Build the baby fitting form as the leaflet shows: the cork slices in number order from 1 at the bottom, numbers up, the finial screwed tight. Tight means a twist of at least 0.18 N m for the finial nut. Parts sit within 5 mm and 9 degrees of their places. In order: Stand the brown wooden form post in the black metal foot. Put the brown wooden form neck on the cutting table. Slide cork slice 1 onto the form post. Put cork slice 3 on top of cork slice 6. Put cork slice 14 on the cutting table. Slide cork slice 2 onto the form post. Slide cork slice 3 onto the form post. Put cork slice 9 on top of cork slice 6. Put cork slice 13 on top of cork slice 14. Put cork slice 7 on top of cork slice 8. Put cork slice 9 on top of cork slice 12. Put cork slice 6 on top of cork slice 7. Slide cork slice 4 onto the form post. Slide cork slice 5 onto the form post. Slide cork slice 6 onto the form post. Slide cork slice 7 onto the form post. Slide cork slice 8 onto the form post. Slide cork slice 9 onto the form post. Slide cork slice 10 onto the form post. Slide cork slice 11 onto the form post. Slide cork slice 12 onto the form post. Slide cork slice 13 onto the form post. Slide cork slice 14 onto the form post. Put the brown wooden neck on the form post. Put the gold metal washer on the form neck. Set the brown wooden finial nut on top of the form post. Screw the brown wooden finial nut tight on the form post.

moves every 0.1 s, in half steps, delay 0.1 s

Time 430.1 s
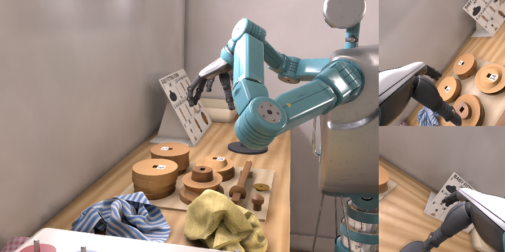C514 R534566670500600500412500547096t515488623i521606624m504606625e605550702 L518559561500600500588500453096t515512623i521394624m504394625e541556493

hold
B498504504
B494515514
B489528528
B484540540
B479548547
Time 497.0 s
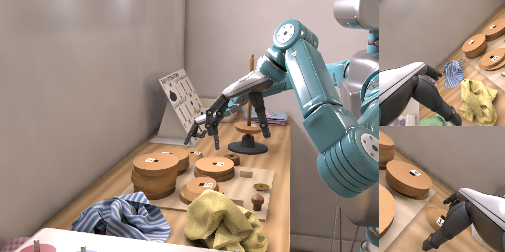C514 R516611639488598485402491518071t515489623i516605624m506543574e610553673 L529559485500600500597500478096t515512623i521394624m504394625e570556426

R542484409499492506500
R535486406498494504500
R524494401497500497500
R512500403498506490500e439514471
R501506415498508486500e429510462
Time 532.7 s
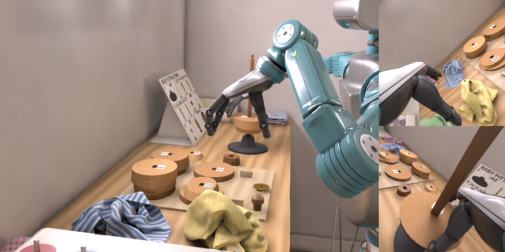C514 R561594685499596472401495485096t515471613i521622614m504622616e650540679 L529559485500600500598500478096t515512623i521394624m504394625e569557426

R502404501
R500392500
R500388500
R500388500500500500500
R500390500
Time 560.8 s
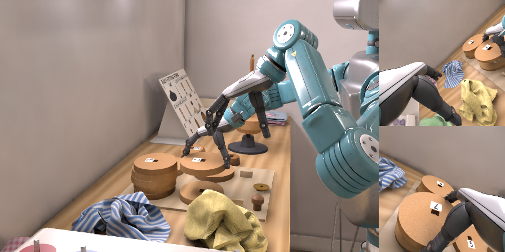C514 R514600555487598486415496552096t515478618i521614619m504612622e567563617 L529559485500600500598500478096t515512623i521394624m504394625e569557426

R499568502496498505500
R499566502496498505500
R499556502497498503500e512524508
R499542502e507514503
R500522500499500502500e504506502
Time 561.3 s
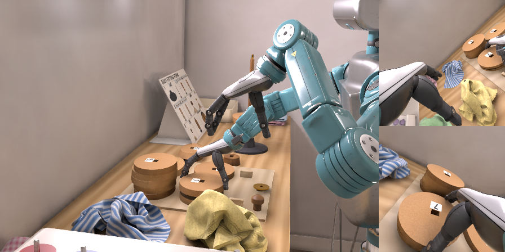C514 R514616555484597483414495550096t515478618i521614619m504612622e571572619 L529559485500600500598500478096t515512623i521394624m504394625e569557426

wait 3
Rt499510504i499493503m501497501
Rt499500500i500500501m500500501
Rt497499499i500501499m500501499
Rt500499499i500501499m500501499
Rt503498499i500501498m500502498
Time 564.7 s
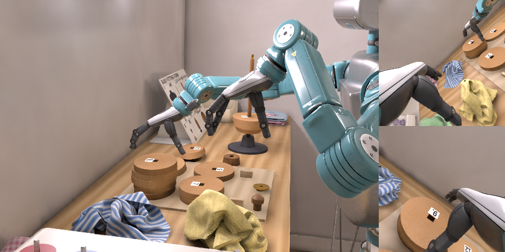C514 R479596566492598483402496520096t515471613i521622613m504622615e564554616 L529559485500600500598500478096t515512623i521394624m504394625e569557426

R500534500
R498540499500498500500
R500536500
R500524500
hold
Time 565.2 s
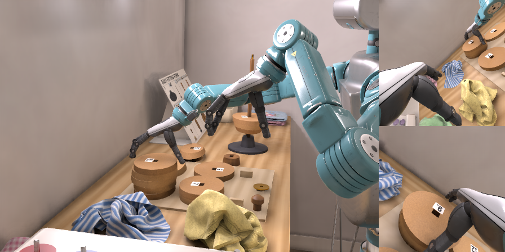C514 R479604566493598483402496519096t515471613i521622613m504622615e565558615 L529559485500600500598500478096t515512623i521394624m504394625e569557426

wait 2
Rt500504503i500495504m501495504
Rt500509506i500490508m501489508
Rt500510506i500488508m500488508
Rt500508505i500487508m500487507
Rt500498499i500495502m500498500
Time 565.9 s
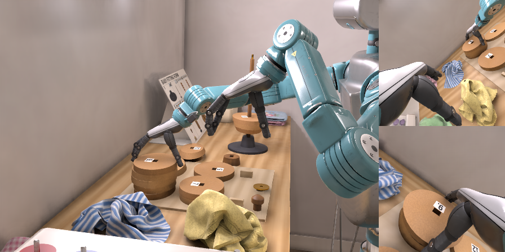C514 R479605566492598483402496519096t515477617i521616619m504614622e565558615 L529559485500600500598500478096t515512623i521394624m504394625e569557426

Rt501501500i499492503m500500499
Rt501510503i499488504m500499499
Rt501516505i499487504m500495500
hold
Rt500517505i499483506m500493502
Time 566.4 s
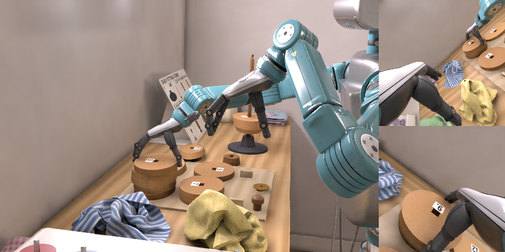C514 R479604566492598483402496519096t515479618i521612621m504609622e565558615 L529559485500600500598500478096t515512623i521394624m504394625e569557426

Ri499482506
Rt499516504
Rm500493502
R500502500
R500500500
R500494500
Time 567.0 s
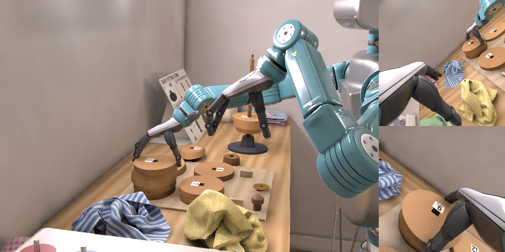C514 R479604566492598483402495519096t516481619i521613621m504609624e565558615 L529559485500600500598500478096t515512623i521394624m504394625e569557426

R500486500
R503468508t498515503i500481506
R509450519498500499500
R522452545493498501500e511484568
R537474575488494501500e529500603
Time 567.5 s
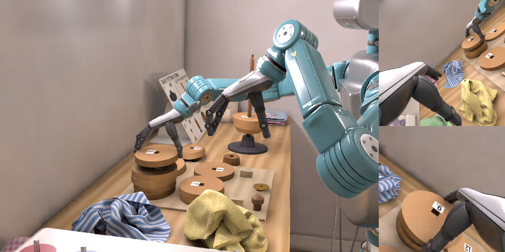C514 R481596569492598481402496519096t515482619i522613621m504609624e565556618 L529559485500600500598500478096t515512623i521394624m504394625e569557426

R545498596488494501500e546516614
R544510603488494501500e555520608
R538516602491494500500e559518594
R531524603494494499500e559516579
R518538598498496499500e550514555
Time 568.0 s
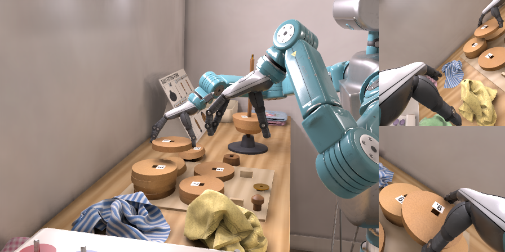C514 R491597594492596473401495515096t515482619i522613621m504609624e577559645 L529559485500600500597500478096t515512623i521394624m504394625e569557426

R499554587507498499500e531514529
R484564565512500497500t499513503i498481506m501492501e507514503
R473564541517502497500e488514482
R474544519513502499500e485508476
hold
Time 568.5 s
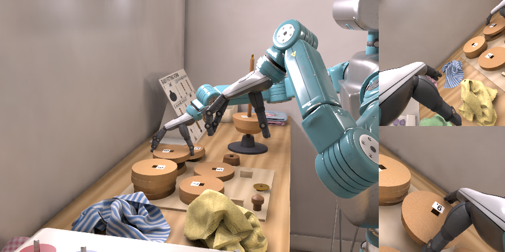C514 R489612612494598481401496513096t515482619i522613621m504609624e582562651 L529559485500600500598500478096t515512623i521394624m504394625e569557426

R497502501
hold
hold
R500510500497502503500
R500522500494502504500
R500526500494500504500
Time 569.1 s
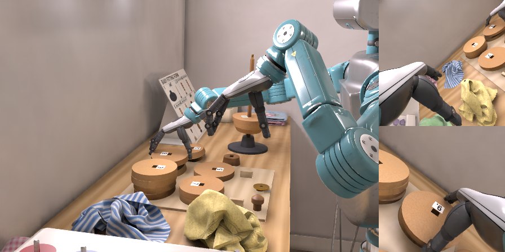C514 R488613612492598481401495514096t515482619i522613621m504609624e582563649 L529559485500600500598500478096t515512623i521394624m504394625e569557426

R500518500
R500510500
hold
hold
Rt501511503i499486505m501494501
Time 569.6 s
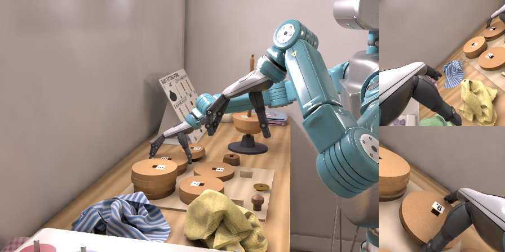C514 R488617612491597479401494514096t515482619i522613621m504609624e583566649 L529559485500600500598500478096t515512623i521394624m504394625e569557426

Rt499503501i500495502m500498500
Rt500499500i500501500m500501500
Rt500499499i500501499m500501499
R500500500500500500500t500498499i500501499m500502499
Rt498498498i500502498m500502498
Rt505494496i500506495m500507495
Rt500490493i499509492m500511492
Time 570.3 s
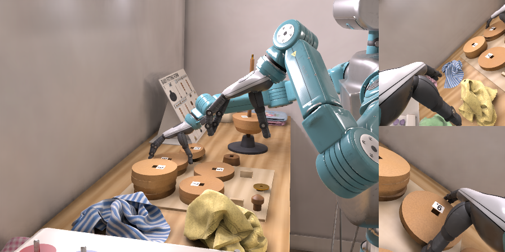C514 R488618612491597479401494514096t514478618i522616619m504612622e583566649 L529559485500600500598500478096t515512623i521394624m504394625e569557426

Rt499493496i499507495
Rt498497498i499503497
Rm500502499
Ri500499500
R500494500
R500468496
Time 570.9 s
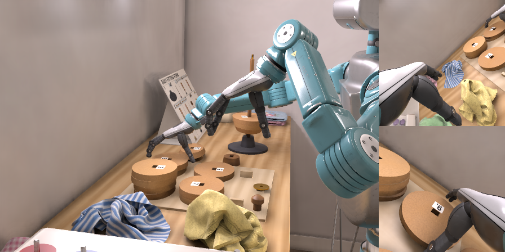C514 R488617612491597479401494514096t515471613i521623613m504623615e583566649 L529559485500600500598500478096t515512623i521394624m504394625e569557426

R501444487
R503442458499498502500
R506454426497496503500
R506466408497496503500e476490474
R501472404
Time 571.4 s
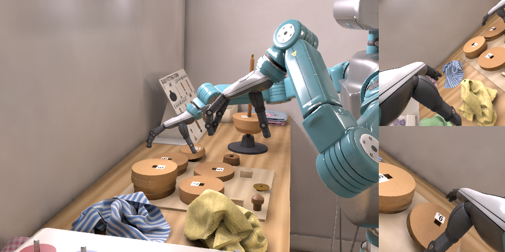C514 R489606604490597477401493513096t515471613i521623613m504623615e581563648 L529559485500600500598500478096t515512623i521394624m504394625e569557426

R495478402
R486482402503500499500
R474488405503504497500
R466494408506508496500
R463500425507510494500
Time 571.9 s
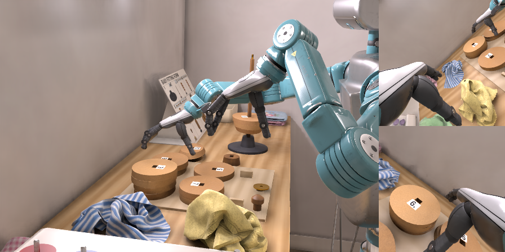C514 R486601578491597478401493513096t515471613i521623613m504623615e571561633 L529559485500600500598500478096t515512623i521394624m504394625e569557426

R465504445507510494500
R479504473
R492500492502504501500
hold
hold
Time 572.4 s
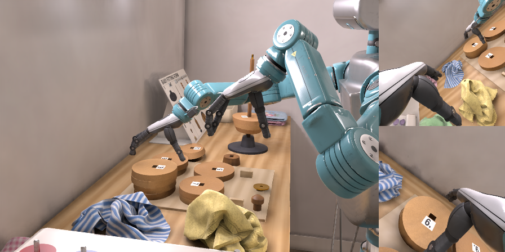C514 R479601566493598483402496520096t515471613i521623613m504623615e565558615 L529559485500600500598500478096t515512623i521394624m504394625e569557426

R497518501e500502500
R495536502500502500500e501508494
R497542503
R499536502
R500522500
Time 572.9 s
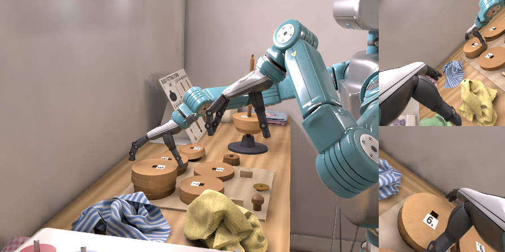C514 R479607566493598483402496521096t515471613i521623613m504623615e565559614 L529559485500600500598500478096t515512623i521394624m504394625e569557426

hold
hold
hold
Rt500505503i500495504m500495504
Rt500511507i500490508m500489508
Rt500509506i500489508m500488508
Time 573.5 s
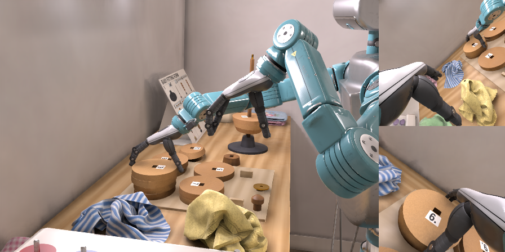C514 R479610566492598483402496521096t515472614i521621615m504621617e565561613 L529559485500600500598500478096t515512623i521394624m504394625e569557426

Rt500498498i500500499m500488507
Rt500503500i500494502m500500498
Rt500511504i499490503m500500497
Rt500519508i499487505m500499497
Rm500497500
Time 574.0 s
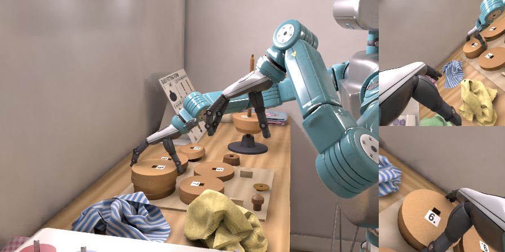C514 R479610566492598483402496521096t515476616i521617617m504614620e565561613 L529559485500600500598500478096t515512623i521394624m504394625e569557426

Rt501518506i500485506m500493502
R500500500
R500498500
R500492500t501516505i499484506
R500484500
R503468497
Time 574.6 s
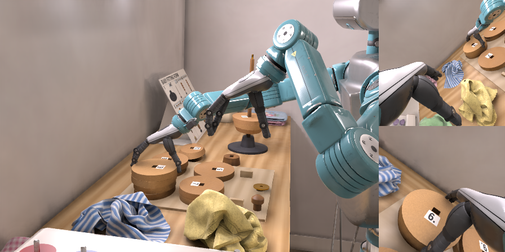C514 R479609566492598483402496521096t515478617i521617618m504613620e565560613 L529559485500600500598500478096t515512623i521394624m504394625e569557426

R511450494
R531450483497498501500
R559468469496494505500
R581490461496492505500e513514545
R590502461497494503500e514516537
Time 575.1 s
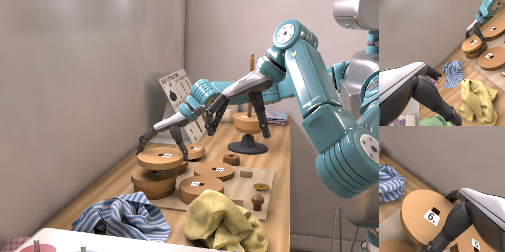C514 R485599563491598482402494519096t516478617i521617618m504613620e566559619 L529559485500600500598500478096t515512623i521394624m504394625e569557426

R590512465t499516505m501494502e513520525
R591524472501502498500e512526516
R579532485502506495500e511526509
R561536496505508493500e508522501
R536530503505508493500
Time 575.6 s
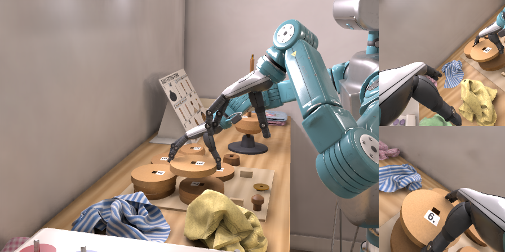C514 R508603555490598481402494519096t515478617i521617618m504613621e569564626 L529559485500600500598500478096t515512623i521394624m504394625e569557426

R516516503
hold
R500500500
hold
R500510500
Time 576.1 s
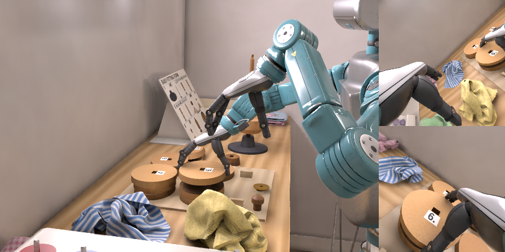C514 R513607555492598483403496522096t515478617i521617618m504613621e570566626 L529559485500600500598500478096t515512623i521394624m504394625e569557426

R502528501497498503500
R501536503
R501532503
R500520500
hold
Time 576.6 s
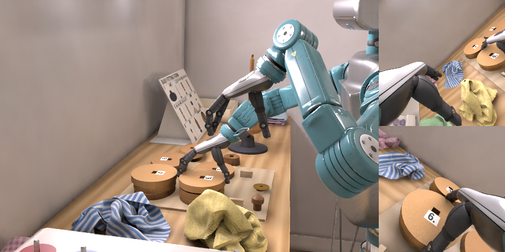C514 R513614556491598482402495521096t515478617i521617618m504613621e572570627 L529559485500600500598500478096t515512623i521394624m504394625e569557426

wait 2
Rt498508503i499493503m501497501
Rt500499500i500500501m500500501
Rt497499499i500501499m500501499
Rt500498499i500501499m500501499
Rt501498498i500501498m500502498
Rt500497498i500502498m500503498
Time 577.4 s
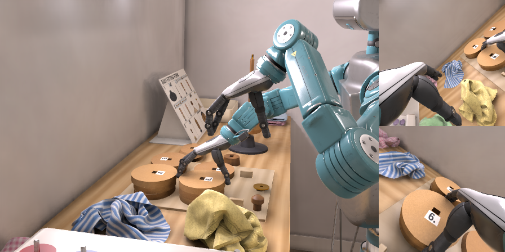C514 R513614556491598482402495522096t514476616i522619616m504615620e572571626 L529559485500600500598500478096t515512623i521394624m504394625e569557426

Rt500494496i500505496m500507494
Rt500494496i500503497m500507495
Rt501497498
Rt501500500i499500500m500502499
hold
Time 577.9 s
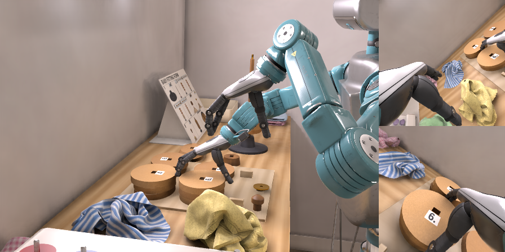C514 R513614556491598482402495521096t515470613i521623613m504622614e572571626 L529559485500600500598500478096t515512623i521394624m504394625e569557426

R500498500
R498480499
R496448498499498502500e489472504
R479430497494496504500e489464506
R449434497487492505500e489468504
R420454502485492504500e490476498
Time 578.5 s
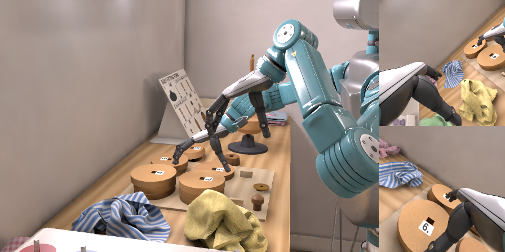C514 R510603555490597479402494520096t515471613i521623613m504623614e571566627 L529559485500600500598500478096t515512623i521394624m504394625e569557426

R406478515490492502500e489480486
R401502531500496500500e487482475
R405522541510500498500e484482462
R418532542513500495500
R435534539513502495500
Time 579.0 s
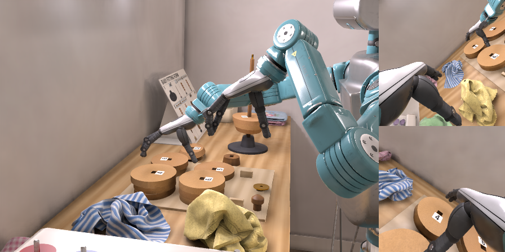C514 R486601561492597477401495516096t515471613i521623613m504623614e567560622 L529559485500600500598500478096t515512623i521394624m504394625e569557426

R457524527510502498500
R481512513
hold
hold
hold
